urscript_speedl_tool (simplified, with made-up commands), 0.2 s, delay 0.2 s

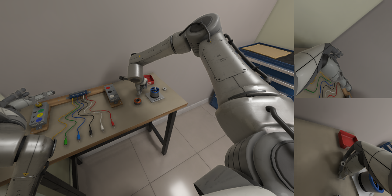R -43 506 633, 0 100 0, 29 0 96, 8, tips 17 34 122, 18 67 123, 7 49 68, -11 47 60. L -408 270 338, 15 9 98, 98 -15 -14, 104, tips 9 10 133, 25 -112 135, 7 -113 135, -11 -113 131. Base. Head -27 41. Camera 508, 0 66 75, 100 0 0

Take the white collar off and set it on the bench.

right: speedl(in_tool([0.000, 0.000, 0.000, 0.00, 0.00, 0.00]), a=5)
right: rq_move(212)
right: set_thumb([-0.005, -0.016, 0.000])
right: set_index([-0.004, 0.025, -0.001])
right: set_middle([0.000, -0.006, 0.032])
right: set_ring([0.000, -0.015, 0.030])
left: speedl(in_tool([0.000, 0.000, 0.000, 0.00, 0.00, 0.00]), a=5)
left: rq_move(0)
left: set_thumb([0.000, 0.000, 0.000])
left: set_index([0.000, 0.000, 0.000])
left: set_middle([0.000, 0.000, 0.000])
left: set_ring([0.000, 0.000, 0.000])
set_base([0.000, 0.000, 0.00])
set_head([0.00, 0.00])
